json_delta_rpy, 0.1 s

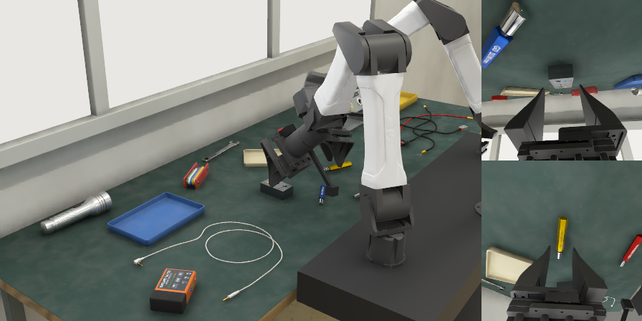R 390 -91 30, 10 24 -97, -92 40 1, 41. L 419 114 42, 73 -6 -68, 8 100 0, 65. Camera -306 1168 649, 58 -71 -40, -78 -63 -1

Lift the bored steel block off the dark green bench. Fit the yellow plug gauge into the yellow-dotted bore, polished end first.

{"right": {"position": {"x": 1.4, "y": 0.8, "z": -4.7}, "rotation": {"roll": 0.1, "pitch": -0.2, "yaw": 0.1}}, "left": {"position": {"x": 1.1, "y": -0.5, "z": -6.8}, "rotation": {"roll": -0.1, "pitch": -0.2, "yaw": 0.0}}}
